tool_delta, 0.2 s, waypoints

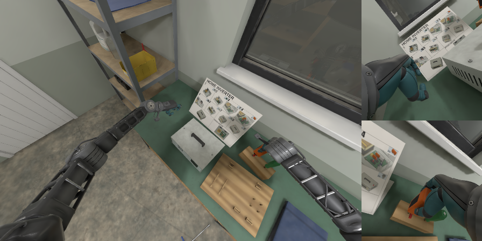R 443 630 207, -1 100 2, 85 0 52, 36, tips 15 21 124, 21 71 125, 4 72 125, -12 69 122. L -35 688 485, 29 94 17, -82 34 -47, 14, tips 17 -26 106, 17 -68 107, 6 -43 74, -10 -40 66. Base. Head 11 59. Camera 827, 0 86 52, 100 0 0

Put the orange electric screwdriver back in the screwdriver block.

R500500500500500500484t503541484i498476493m500487496r501494498 L500499500t500500500i499500500m500500500r500500500 B500500500 E500500
